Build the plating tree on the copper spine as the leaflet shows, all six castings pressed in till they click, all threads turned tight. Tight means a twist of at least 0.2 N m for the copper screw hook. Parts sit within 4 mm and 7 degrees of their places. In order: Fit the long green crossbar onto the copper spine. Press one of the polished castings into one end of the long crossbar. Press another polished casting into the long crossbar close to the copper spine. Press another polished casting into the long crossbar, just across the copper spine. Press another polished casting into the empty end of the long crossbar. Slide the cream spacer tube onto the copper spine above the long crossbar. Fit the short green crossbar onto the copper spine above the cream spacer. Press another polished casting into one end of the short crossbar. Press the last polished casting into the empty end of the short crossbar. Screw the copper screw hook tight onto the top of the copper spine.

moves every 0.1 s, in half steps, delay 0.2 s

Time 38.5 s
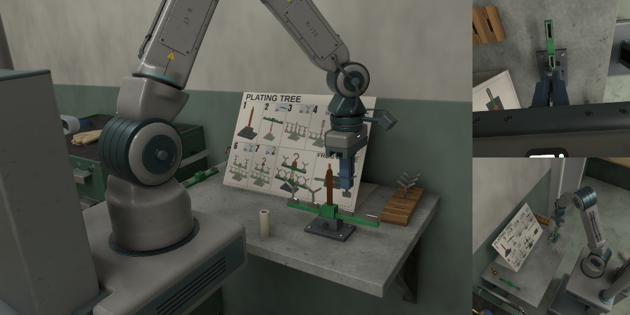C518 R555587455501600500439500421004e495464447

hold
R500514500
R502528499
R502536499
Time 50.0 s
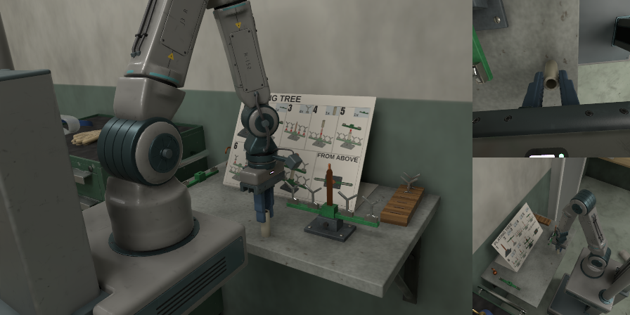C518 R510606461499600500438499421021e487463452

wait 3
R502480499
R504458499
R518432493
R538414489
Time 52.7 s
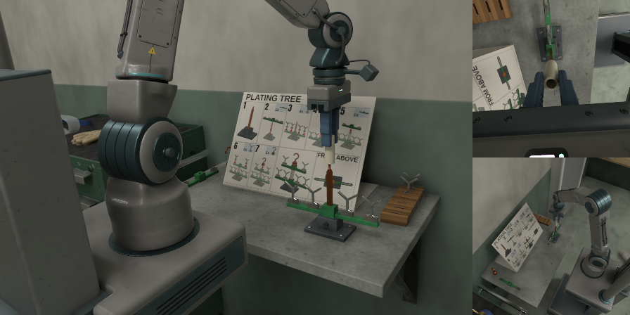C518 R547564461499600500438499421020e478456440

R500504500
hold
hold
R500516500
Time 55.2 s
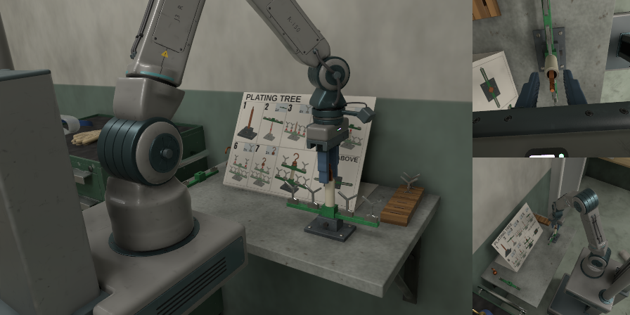C518 R546583463499600500438500421034e487461449

R410516601500466500500
R408520605500452500500
R411524606500444500500
R411526606501442502500
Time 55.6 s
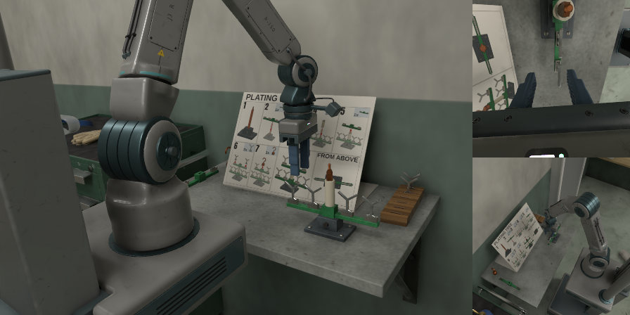C518 R530584480500600500449500414044e479460452

R411528606501442502500
R412528607501442502500
R412528607500442500500
R414526606500440500500
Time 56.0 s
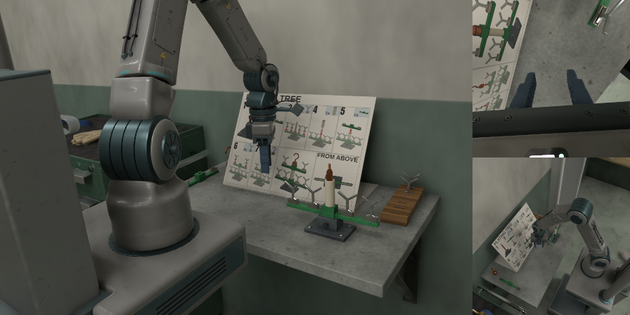C518 R509590505500600499493499400044e472465464

R411526606501440502500
R411526606501442502500
R411526606501442502500
R411524606501442502500
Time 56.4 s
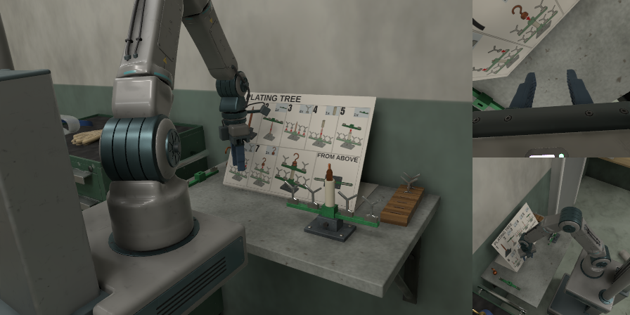C518 R492595524500600499531499405044e468470473

R414520603503446500500
R419518593503450500500
R437516571501464502500
R459512547500478500500
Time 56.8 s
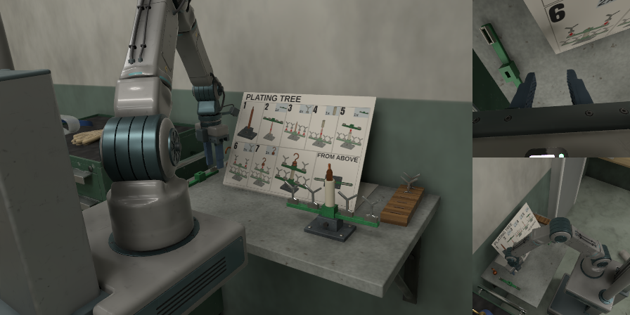C518 R474600546500600499566500425044e462480485

R481504524
hold
hold
hold
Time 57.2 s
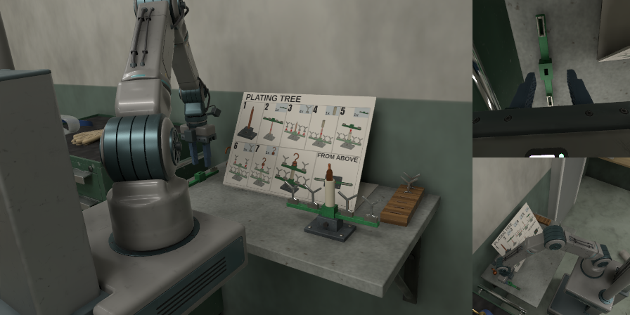C518 R464602557500600499579499439044e459487491

hold
hold
R502500499
hold
hold
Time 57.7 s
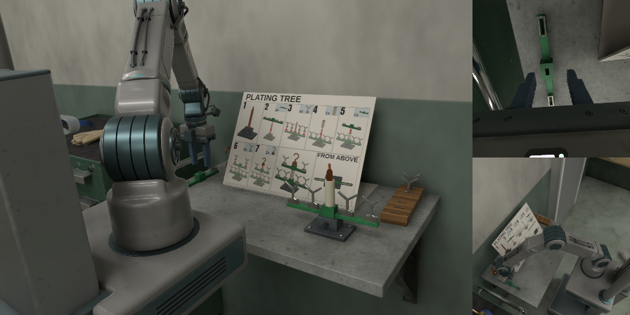C518 R464602557500600500579500439044e459486491

hold
R496512501
R488526502
R487542500
R490548501501500502500
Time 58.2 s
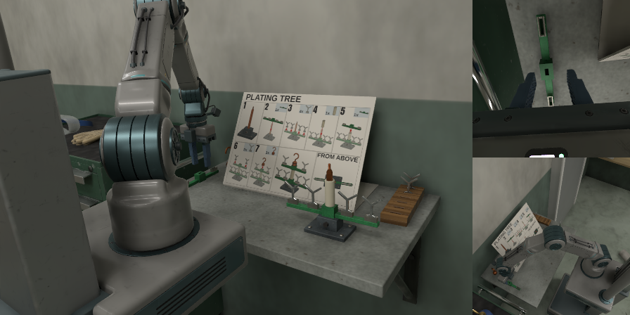C518 R464603557500600500579500439044e459487491

R497544500
R500534500
R500518500
R500506500
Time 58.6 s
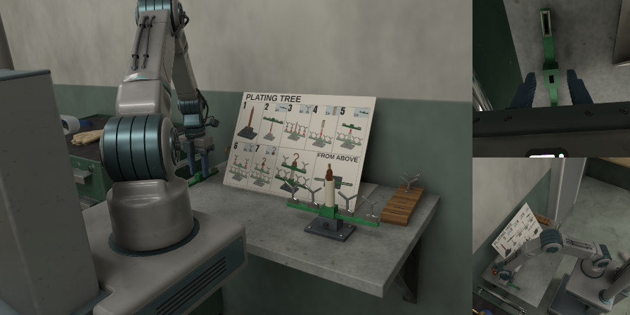C518 R462612557500600500579500439044e458492495

hold
R502500499500500500460
R500500500500500500460
R500500500500500500471
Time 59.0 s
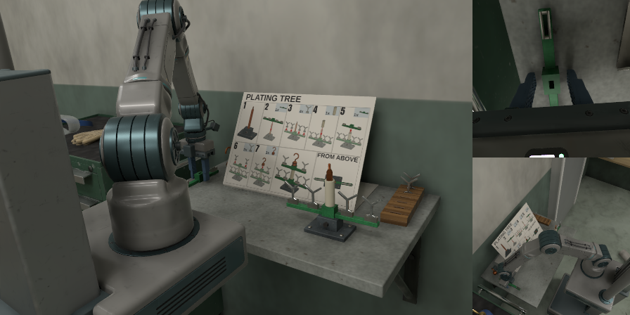C518 R462614557500600500579500439043e459493496

hold
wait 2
R502480499500496500500
R505460493500492500500
R522436474500478500500
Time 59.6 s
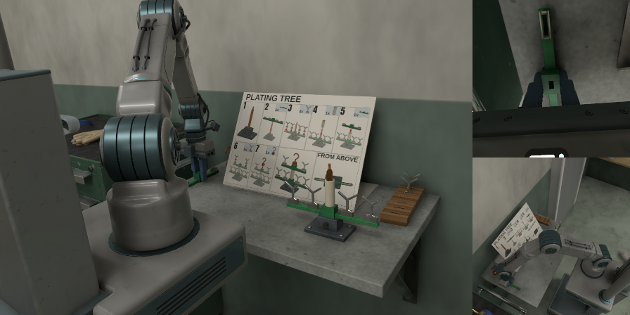C518 R462615557499600500579500439022e459493496

R541424450500464500500
R562420430500454500500
R571424417498448501500
R579432411498446501500
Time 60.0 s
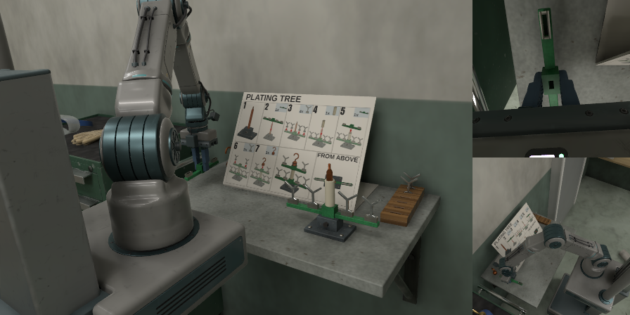C518 R466603552500600500587500451022e462484488

R582438408498444501500
R585444405500444500500
R587448404500446500500
R587452404498446501500
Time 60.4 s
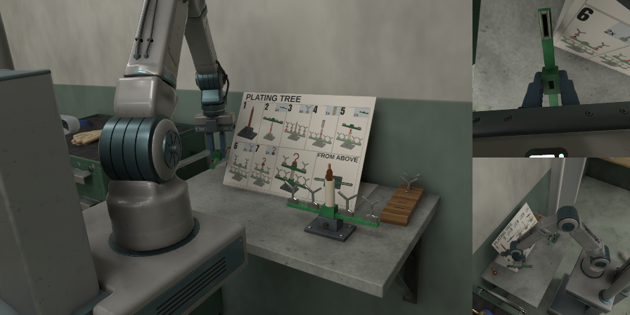C518 R482589534500600500599500488022e473470471

R588456403498444501500
R588462403498444501500
R590464402500446500500
R590468402500446500500
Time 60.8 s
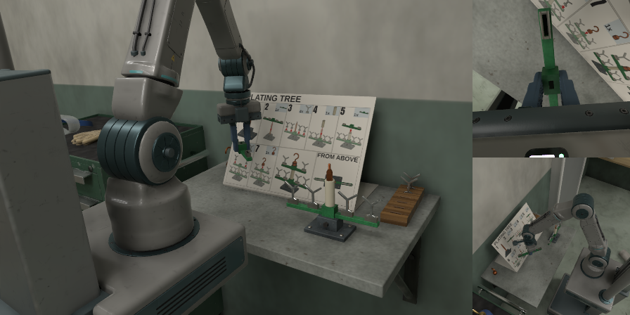C518 R500579514500600500596500527022e480461453

R593472402500446500500
R593476402500448500500
R594480403500454500500
R589486407500468500500
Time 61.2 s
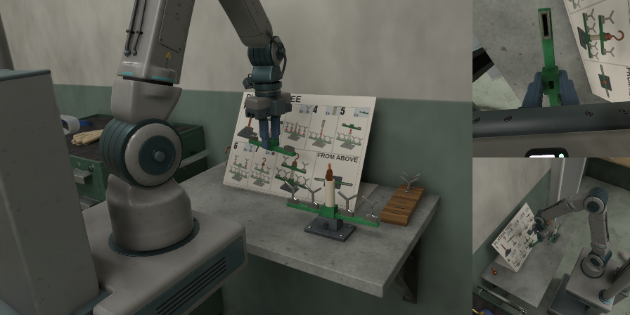C518 R520572494500600500579500562022e483456438

R583492415500484500500
R564498433
R544502456499498498500
R522502479
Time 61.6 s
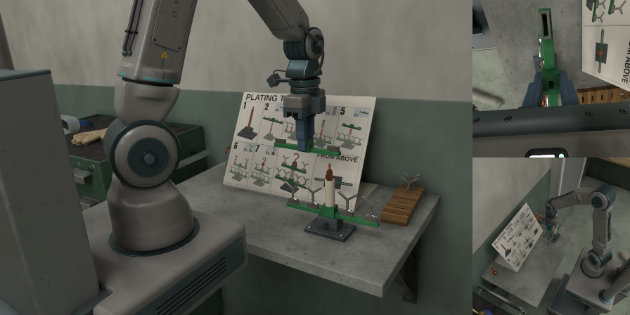C518 R538569474499600500562500578022e486456430

hold
hold
hold
hold
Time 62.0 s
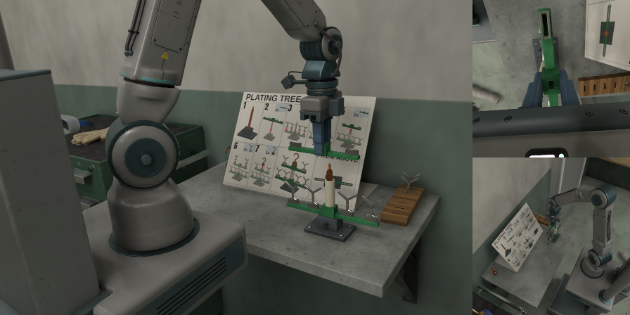C518 R545570468500600500561500579022e488456429

hold
R498500501
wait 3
R504500483
R510504468
R513508463
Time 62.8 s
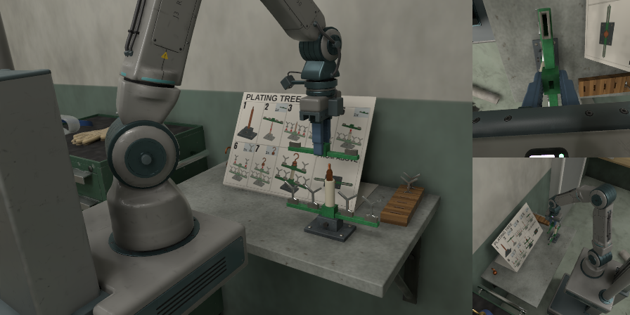C518 R544570469500600500561500579022e488456429

R513510468
R506514482
R502518493
R500518500
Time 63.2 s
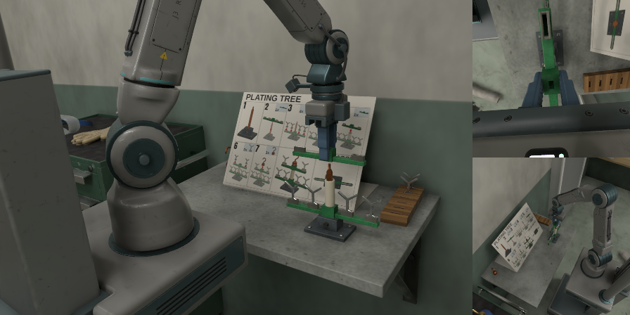C518 R547572462500600500561500579022e490456427

R500516500
R500510500
hold
hold
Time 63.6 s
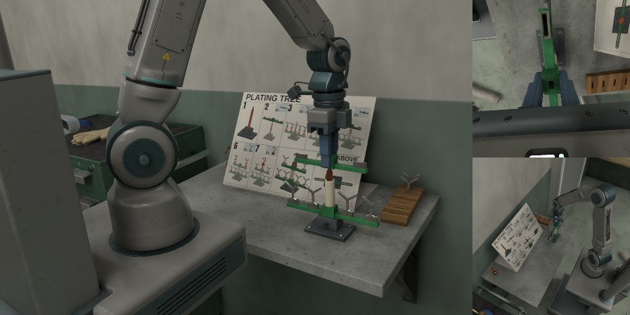C518 R547575461500600500561500579022e491457428

hold
R500510500
R500522500
R500528500
R498522501
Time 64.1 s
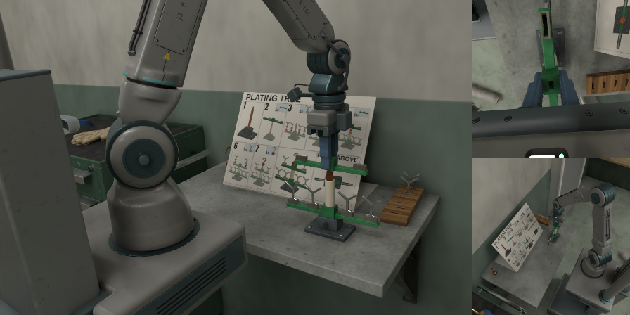C518 R547577461500600500561500579022e492458428

R500518500
R500516500
hold
hold
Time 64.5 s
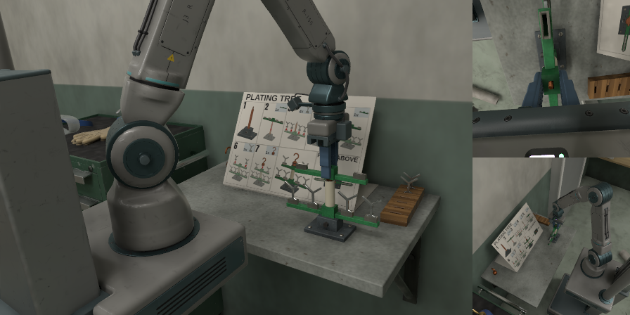C518 R547582461500600500561500579022e495459429

R500502500500500503513
R500498500
R500482500
R500462500
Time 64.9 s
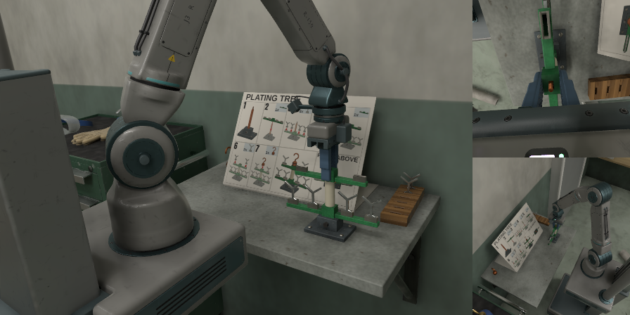C518 R547583461500600500561500579034e496460430

R504450502
R515450508
R542462522502500499500
R570478538503498497500
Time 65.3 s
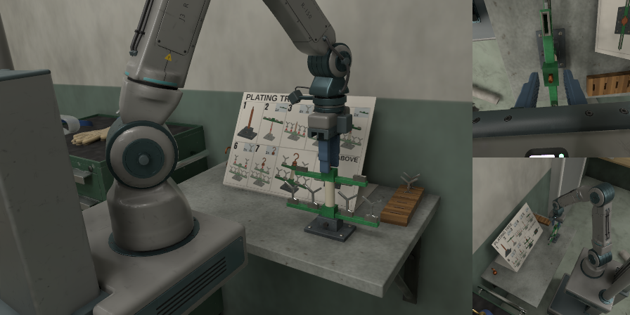C518 R547576461500600500561500579035e493458428

R595504551503498497500e564536533
R607526559505496496500
R609546562505496496500
R608556558506496495493
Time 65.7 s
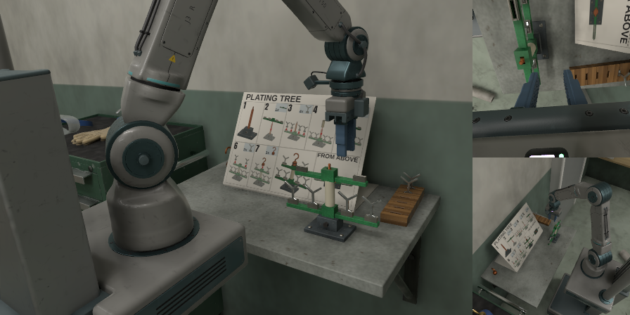C518 R560571468501600501561498580035e499461431

R606564558506496495500
R603568558506496495500
R597568554506498495500
R588562546505498496500
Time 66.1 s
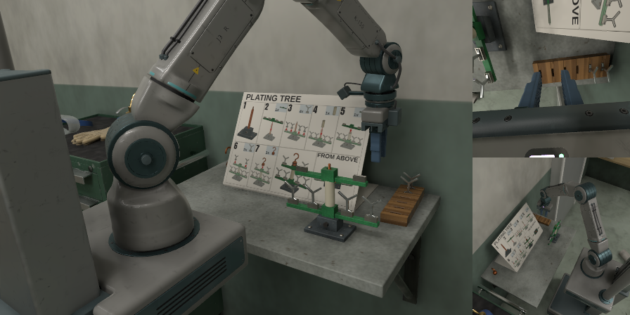C518 R583582481503600505558494581028e518476439

R568548535505498496500
R545532523
R522516510
R508506504
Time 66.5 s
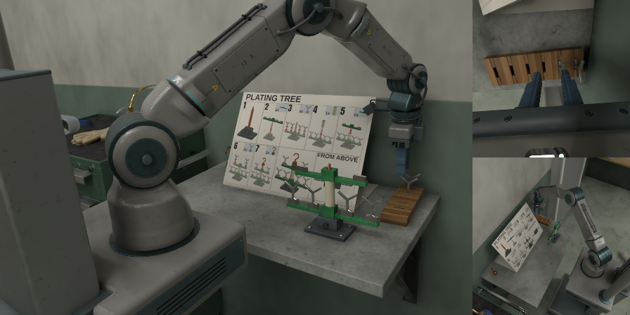C518 R600594490505600508557491582028e531494445

hold
hold
hold
hold
R500510500
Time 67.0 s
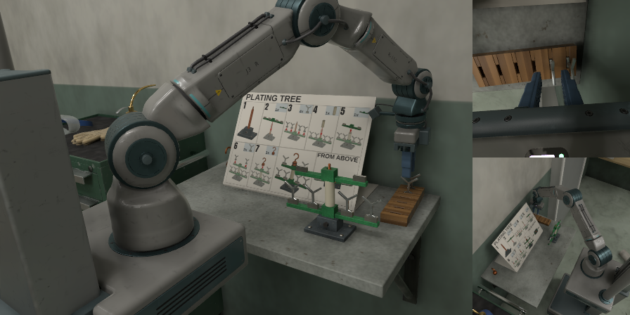C518 R603596492506599509556490582028e533498446

R502524499
R503538500
R503544503
R501540504
R501530502
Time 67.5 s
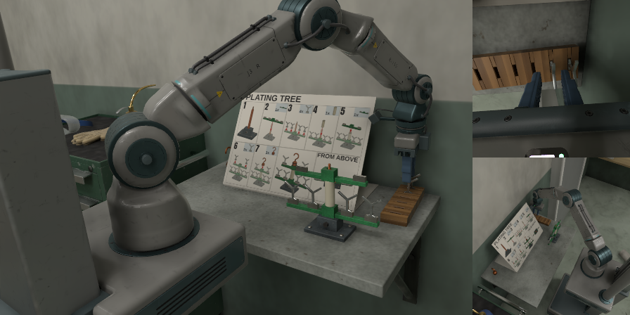C518 R604602492505599509557490582028e535501447

R501514502
hold
R500500500
R500500500500500500473
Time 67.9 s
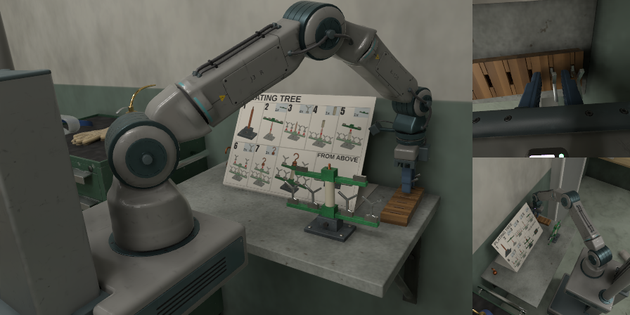C518 R604607492505599509557490582028e536504447

hold
hold
hold
hold
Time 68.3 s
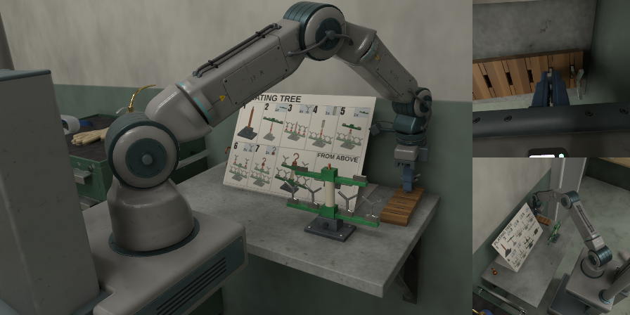C518 R604607492506599509557490582004e536504448

hold
R495500494
R490500485
R485500479
R484500477
R487500482
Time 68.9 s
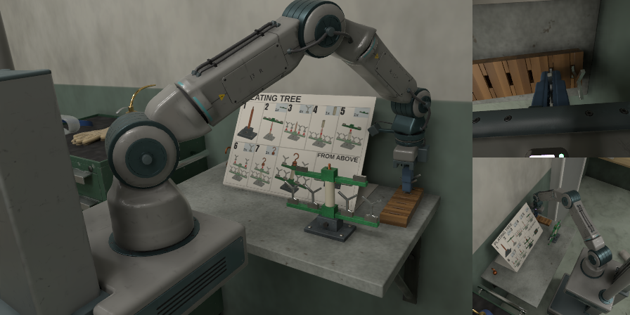C518 R603607491506599509556489582004e536503447

R491498486
R495484491
R493470495
R477456491
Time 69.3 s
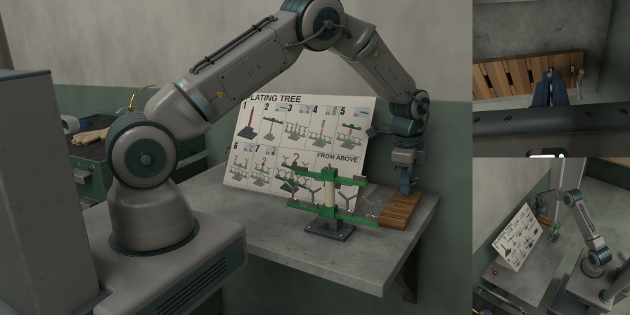C518 R601607487506599509556490582004e535500445

R454450486
R425442482
R401438478498502501500
R389436476495502504500
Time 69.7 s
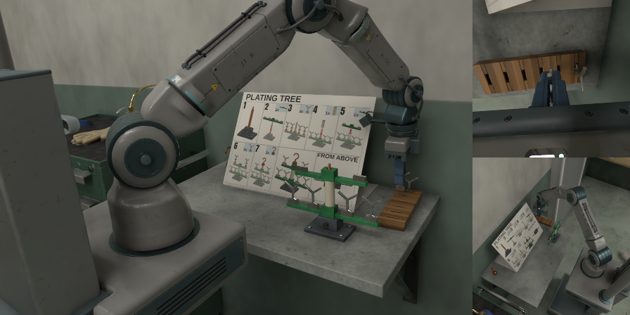C518 R594598485506599509557489582004e530491442

R386438475494504505500
R384440477492504506500
R384440477492504506500
R383438475492504506500
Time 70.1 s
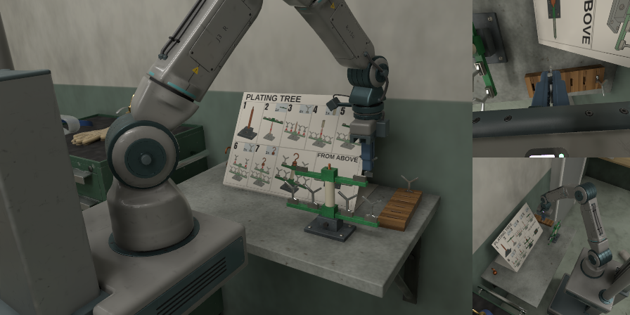C518 R571585480504600506559492581004e515473438

R386438475494504505500
R393440477494502505500
R401446478495502504500
R426458483
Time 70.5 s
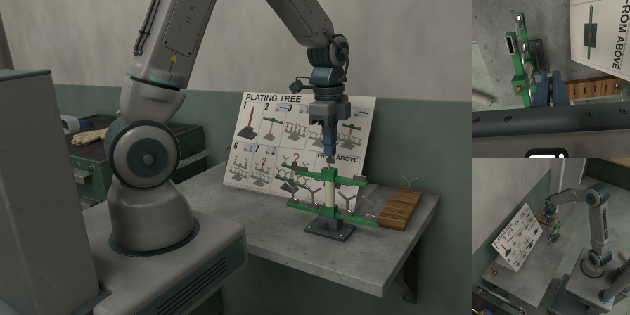C518 R548572475502600502561498579004e495460433

R451472488
R478486495
hold
hold
